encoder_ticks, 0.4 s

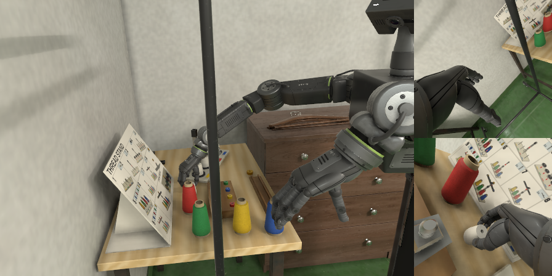R joints 85 28 -116 58 111 -27 -14, 671 -162 39, 0 0 -100, 81 58 0, 26, tips 12 18 105, 21 57 106, 5 57 106, -8 34 55, -18 33 50. L joints 52 118 -40 126 101 -56 20, 370 422 317, 0 0 -100, -100 0 0, 81, tips 13 10 103, 18 -89 104, 3 -89 105, -11 -90 102, -24 -88 86. Torso joints 680. Base. Camera 476 829 605, 11 -93 -35, -99 -10 -6
3011,2363,731,2704,3313,1740,1887,26,12,18,105,21,57,106,5,57,106,-8,34,55,-18,33,50,2638,3390,1590,3487,3193,1409,2273,81,13,10,103,18,-89,104,3,-89,105,-11,-90,102,-24,-88,86,680,0,0,2048

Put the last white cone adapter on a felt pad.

3050,2384,706,2749,3289,1740,1946,11,13,26,104,20,54,105,5,54,105,-8,34,52,-18,33,48,2639,3391,1589,3488,3194,1409,2273,81,13,10,103,18,-89,104,3,-89,105,-11,-90,102,-24,-88,86,680,0,0,2048
